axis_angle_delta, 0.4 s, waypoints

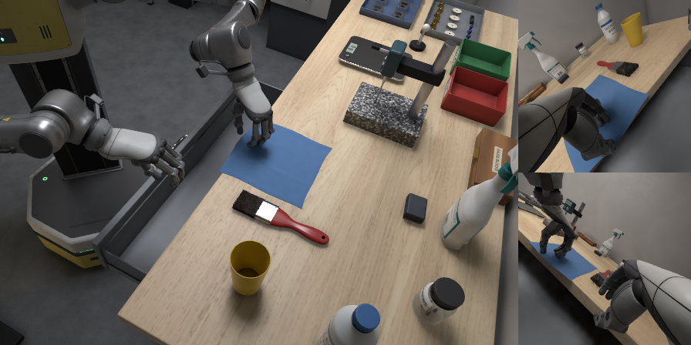R 598 275 971, 13 34 -93, 45 82 36, 32, tips 15 27 134, 25 74 135, 6 75 135, -11 75 131. L 488 492 925, -2 -7 -100, -90 -44 5, 32, tips 15 -27 134, 25 -74 135, 6 -76 136, -11 -75 131. Camera 1122 248 1618, -57 27 -78, 32 94 9

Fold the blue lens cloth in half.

right position: -4.2 12.2 -2.8; rotation: 0.85 -0.51 0.12 5.7; gripper: 3.2; thumb: 0.0 0.0 0.1; index: 0.0 0.0 -0.1; middle: 0.0 0.1 0.0
left position: -6.5 4.4 1.2; rotation: 0.41 -0.91 -0.06 27.4; gripper: 3.2; thumb: 0.0 0.0 0.0; index: 0.0 0.0 0.0; middle: 0.0 0.0 -0.1; ring: 0.0 0.0 0.0
